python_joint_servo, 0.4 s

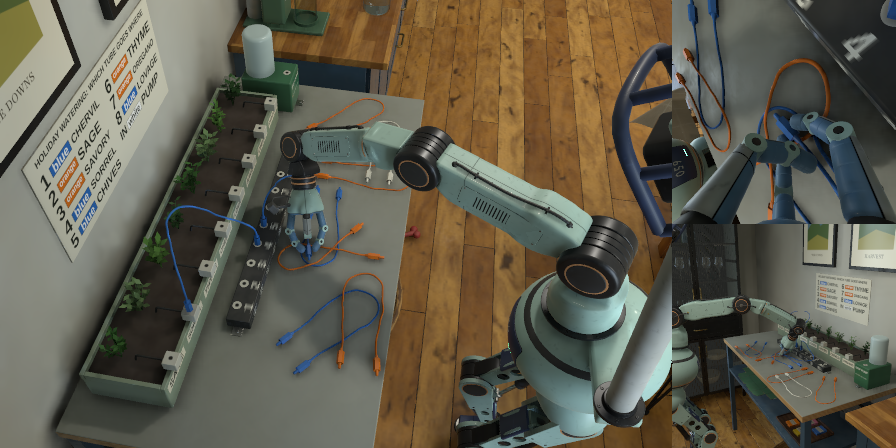R joints 24 68 44 30 87 41, 564 -134 841, -17 58 -80, 22 -77 -60, 24, tips 0 26 109, 15 8 146, -15 8 146. Torso joints 275. Base. Camera 342 780 2072, 11 -63 -77, -99 -17 1
arm.servo_j([0.412, 1.187, 0.771, 0.530, 1.525, 0.716])
arm.gripper.move(0.024)
arm.move_thumb(0.000, 0.026, 0.109)
arm.move_index(0.015, 0.008, 0.146)
arm.move_middle(-0.015, 0.008, 0.146)
torso.move(0.275)
base.move(0.000, 0.000, 0.000)

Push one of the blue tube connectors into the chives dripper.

arm.gripper.move(0.005)
arm.move_thumb(0.000, 0.027, 0.106)
arm.move_index(-0.001, 0.000, 0.138)
arm.move_middle(0.001, 0.000, 0.138)
